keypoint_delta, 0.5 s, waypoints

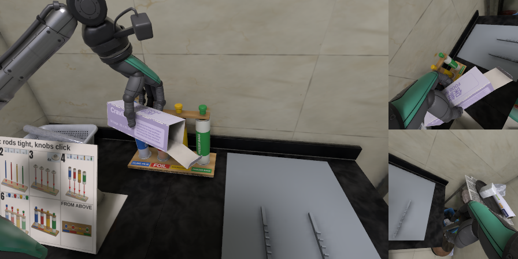R 430 257 118, 0 100 0, 55 0 84, 14, tips 15 26 124, 15 67 125, 6 44 74, -10 40 66, -22 39 60. L -118 213 363, -16 96 -23, -56 -28 -78, 47, tips 15 -15 124, 21 -77 125, 4 -77 125, -12 -77 122, -28 -76 109. Base. Head 25 30. Camera 1361, -2 56 83, 100 3 0

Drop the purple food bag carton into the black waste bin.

R501500499499500500499500500t500500501i500500500m500500500r500501500l500500500 L501499499507505511491497489t498476495i500513498m501506499r501503499l500502500 B495443378
